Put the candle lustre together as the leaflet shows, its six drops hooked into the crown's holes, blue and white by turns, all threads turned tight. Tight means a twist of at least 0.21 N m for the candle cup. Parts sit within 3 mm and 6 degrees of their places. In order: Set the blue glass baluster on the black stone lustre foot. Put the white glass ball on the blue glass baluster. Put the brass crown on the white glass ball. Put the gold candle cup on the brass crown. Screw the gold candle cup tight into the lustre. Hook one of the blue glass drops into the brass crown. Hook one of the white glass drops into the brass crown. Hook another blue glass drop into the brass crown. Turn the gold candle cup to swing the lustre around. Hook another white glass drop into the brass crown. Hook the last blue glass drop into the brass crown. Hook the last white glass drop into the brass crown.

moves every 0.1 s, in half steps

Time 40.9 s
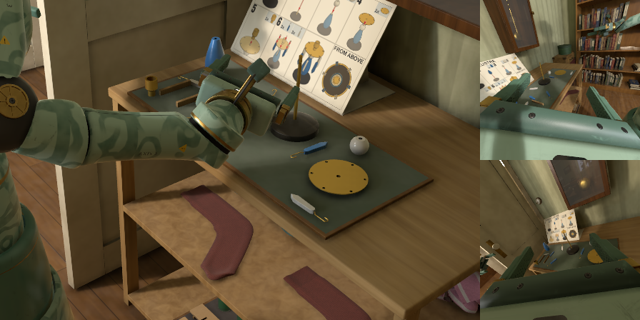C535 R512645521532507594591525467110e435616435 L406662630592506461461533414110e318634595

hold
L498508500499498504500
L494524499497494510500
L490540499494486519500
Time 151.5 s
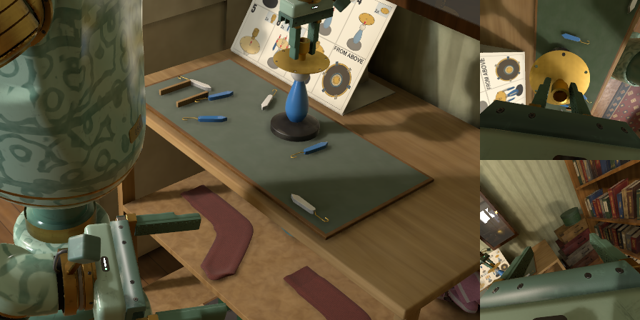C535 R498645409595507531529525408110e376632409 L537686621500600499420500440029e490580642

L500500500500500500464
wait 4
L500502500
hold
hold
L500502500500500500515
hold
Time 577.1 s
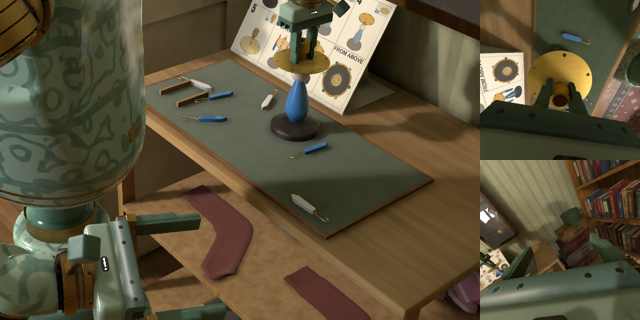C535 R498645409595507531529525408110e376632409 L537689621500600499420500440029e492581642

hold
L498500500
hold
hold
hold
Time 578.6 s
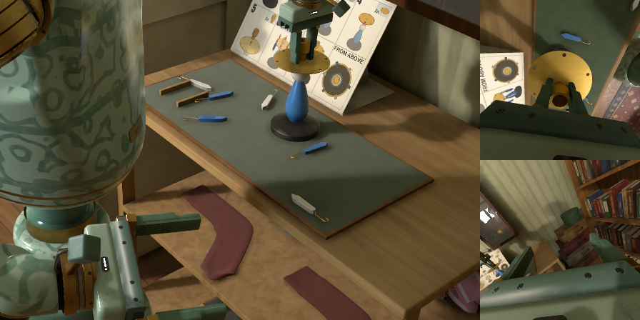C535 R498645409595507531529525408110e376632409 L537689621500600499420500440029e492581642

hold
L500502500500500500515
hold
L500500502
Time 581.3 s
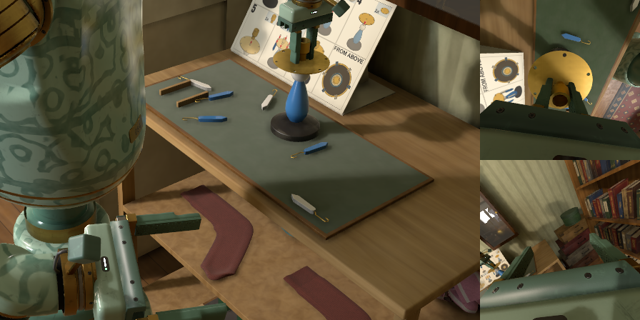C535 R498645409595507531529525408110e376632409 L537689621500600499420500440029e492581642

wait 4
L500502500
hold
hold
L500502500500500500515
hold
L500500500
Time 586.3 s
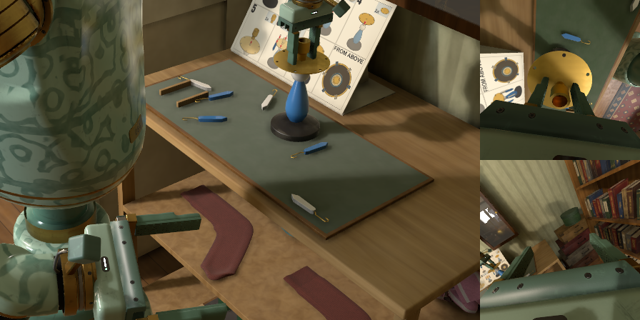C535 R498645409595507531529525408110e376632409 L537689621500600499420500440044e492581642

L500500502500500500460
L500500500500500500471
hold
hold
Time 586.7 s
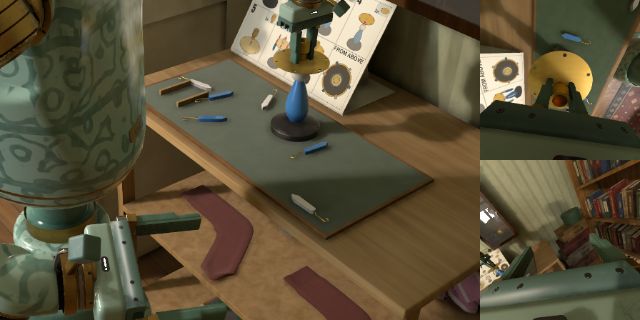C535 R498645409595507531529525408110e376632409 L537689621500600499420500440029e492581642

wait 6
L500502500500500500515
L500500500
hold
hold
hold
hold
hold
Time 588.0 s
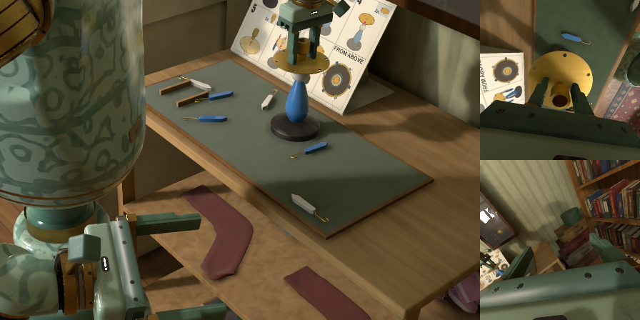C535 R498645409595507531529525408110e376632409 L537689621500600499420500440044e492581642

hold
L498500500500500500460
L498500500500500500460e493508507
L500500500500500500461e493508507
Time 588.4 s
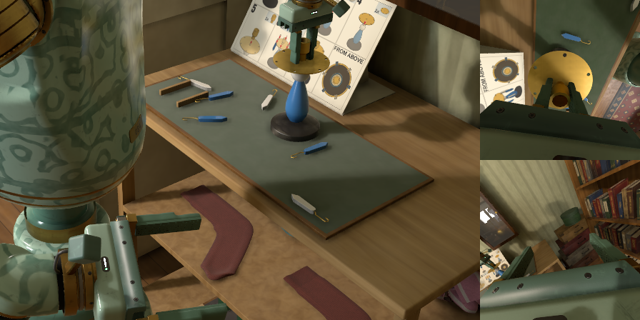C535 R498645409595507531529525408110e376632409 L537689621500600499420500440029e491582642

Le498504502
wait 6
L500502500
hold
hold
L500502500500500500515
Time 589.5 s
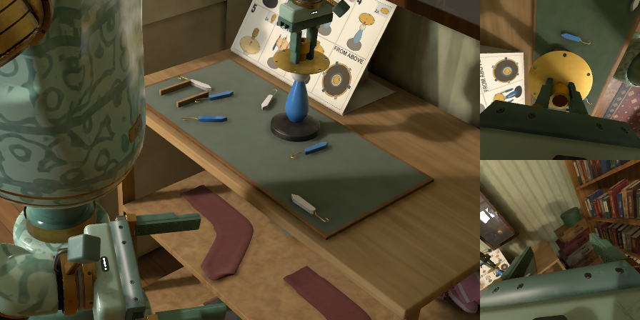C535 R498645409595507531529525408110e376632409 L537689621500600499420500440029e491582642

L500500500
hold
hold
L498500500500500500460
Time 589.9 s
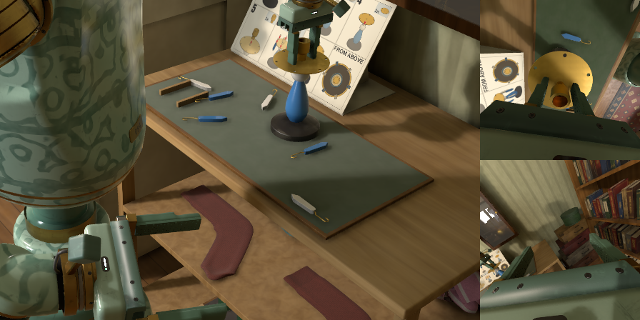C535 R498645409595507531529525408110e376632409 L537689621500600499420500440044e491582642

L498500500500500500460
L500500500498500500460
L500500500498500500490
L500500500500500498490
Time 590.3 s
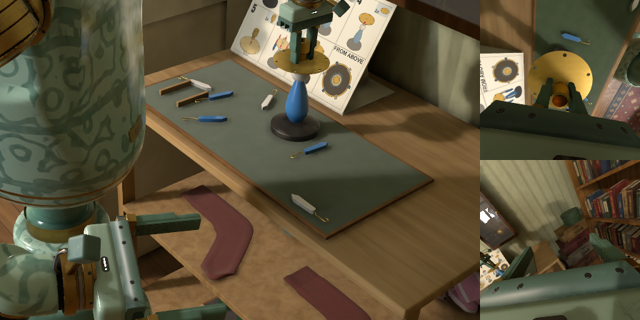C535 R498645409595507531529525408110e376632409 L537689621500600499420500440029e491582643

L500500500500500500490
hold
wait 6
L500502500500500500515
L500500500
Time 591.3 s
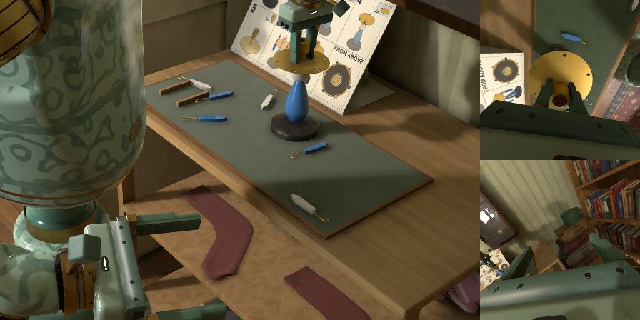C535 R498645409595507531529525408110e376632409 L537689621500600499420500440040e491582643

hold
hold
L498500500500500500460
L498500500500500500460
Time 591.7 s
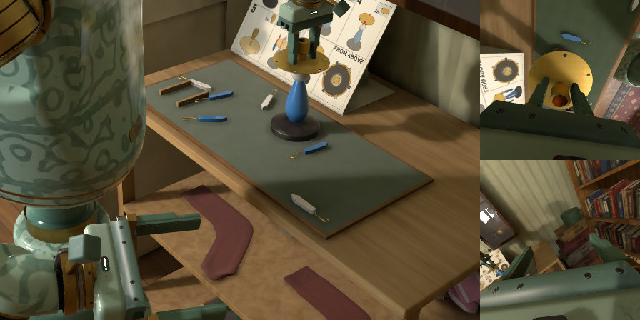C535 R498645409595507531529525408110e376632409 L537689621500600499420500440030e491582643

L498500500500500500471
hold
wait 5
L500500500500500500515
hold
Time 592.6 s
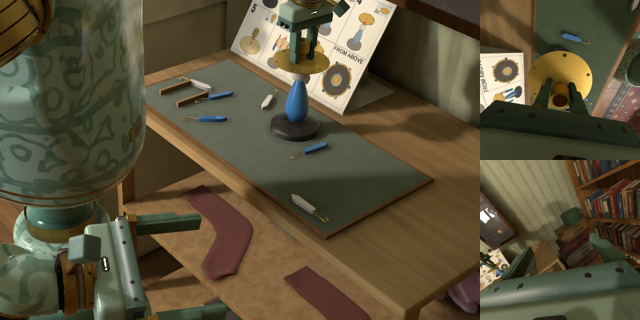C535 R498645409595507531529525408110e376632409 L537689621500600499420500440043e491582643

hold
hold
L500500500500500500460
L500500500500500500460
L500500500500500500460
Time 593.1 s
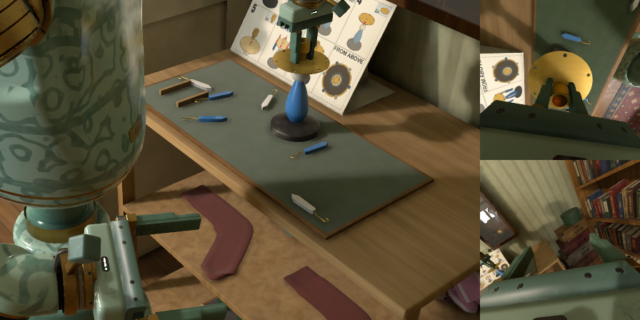C535 R498645409595507531529525408110e376632409 L537689621500600499420500440029e491582643

L500500500500500500490
L500500500500500500490
L500500500500500500490
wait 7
L500500500500500500515
hold
hold
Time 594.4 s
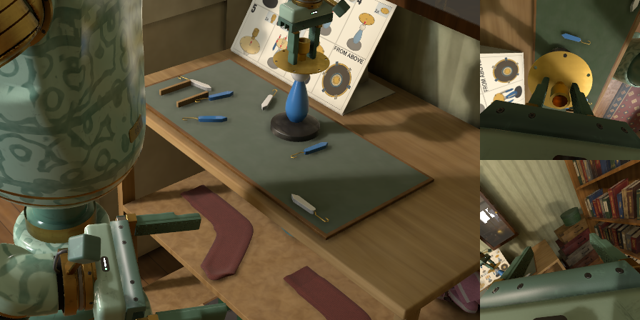C535 R498645409595507531529525408110e376632409 L537689621500600499420500440044e491582642

hold
L498500500500500500460
L498500500500500500460
L500500500500500500461
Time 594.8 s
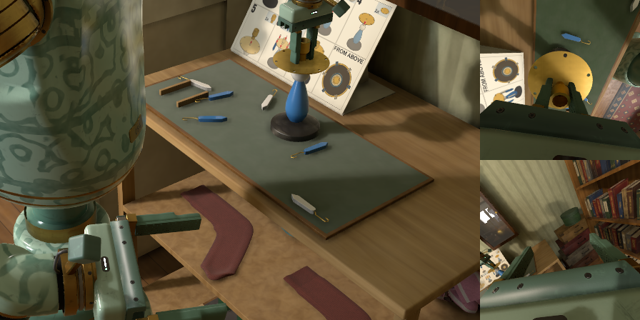C535 R498645409595507531529525408110e376632409 L537689621500600499420500440029e491582643

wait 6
L500502500500500500515
L500500500
hold
hold
hold
hold
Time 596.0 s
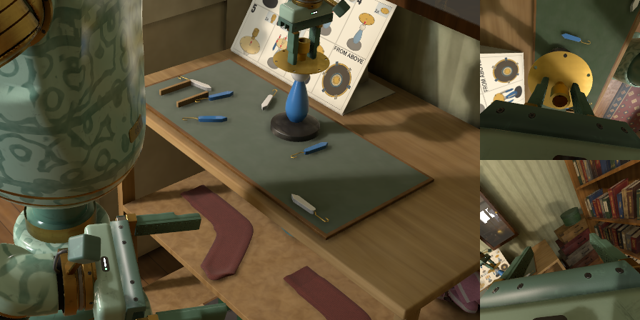C535 R498645409595507531529525408110e376632409 L537689621500600499420500440044e491582642

L498500500500500500460
L498500500500500500460
L500500500500500500470
hold
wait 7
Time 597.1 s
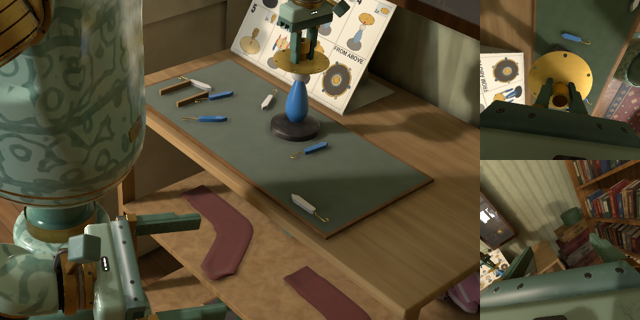C535 R498645409595507531529525408110e376632409 L537689621500600499420500440029e491582642

L500500500500500500515
hold
hold
hold
L498500500500500500460
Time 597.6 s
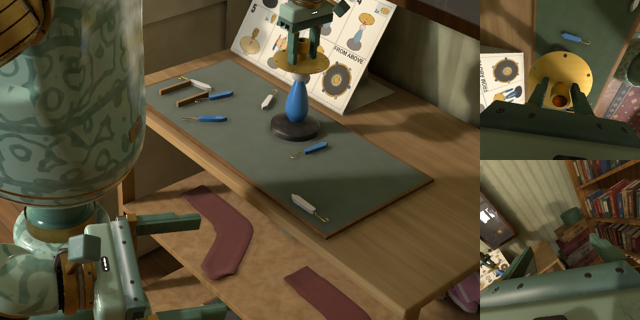C535 R498645409595507531529525408110e376632409 L537689621500600499420500440044e491582642

L498500500500500500460
L500500500500500500460
L500500500500500500490
L500500500500500498490
L500500500500500500490
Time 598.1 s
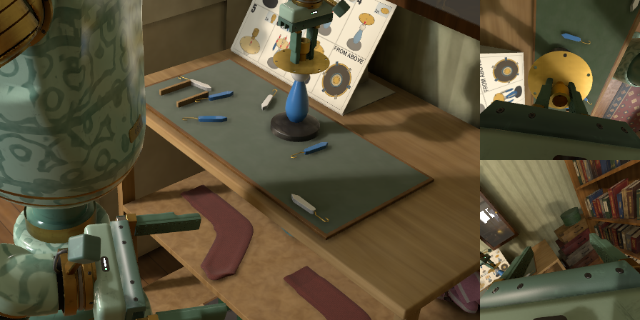C535 R498645409595507531529525408110e376632409 L537689621500600499420500440029e491582642

L500500500500500500500
hold
hold
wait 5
L500500500500500500515
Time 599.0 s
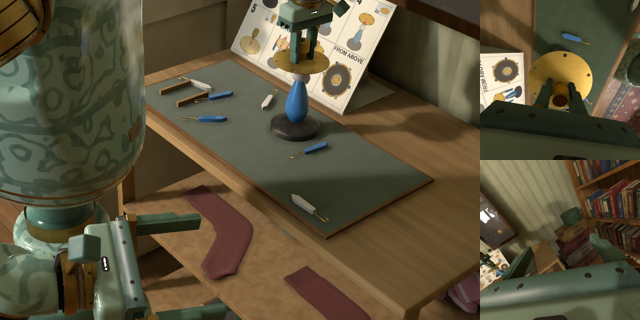C535 R498645409595507531529525408110e376632409 L537689621500600499420500440029e491582642

hold
hold
hold
L498500500500500500460
L498500500500500500460
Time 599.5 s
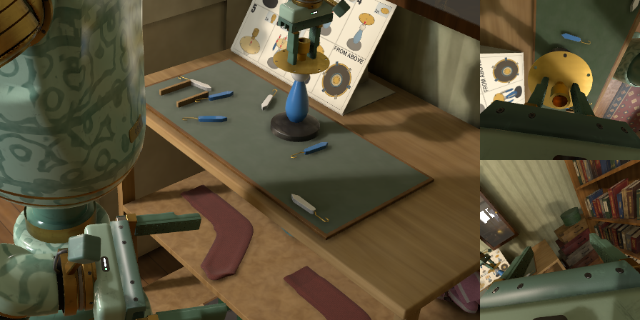C535 R498645409595507531529525408110e376632409 L537689621500600499420500440039e491582642

L500500500500500500461
hold
hold
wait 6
L500502500500500500515
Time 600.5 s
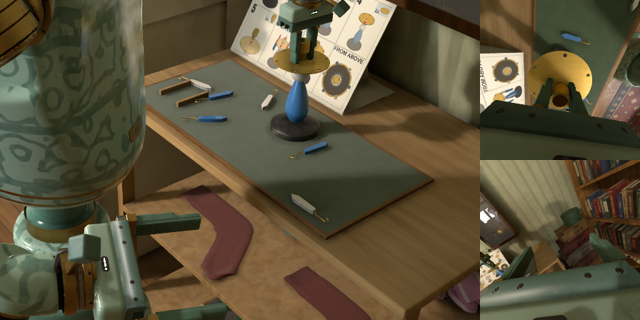C535 R498645409595507531529525408110e376632409 L537689621500600499420500440029e491582642

L500500500
hold
hold
L498500502500500498460
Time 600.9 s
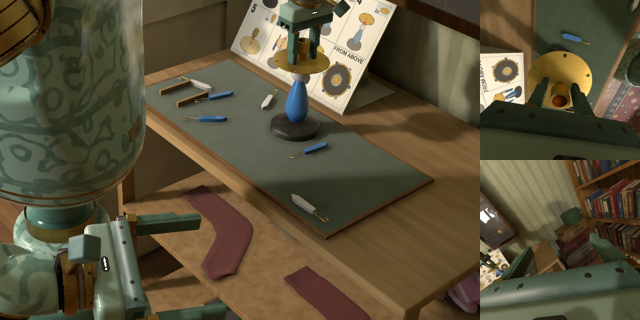C535 R498645409595507531529525408110e376632409 L537689621500600499420500440043e491582642

L500500502500500498460
L500500500500500500471
hold
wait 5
L500500500500500500515
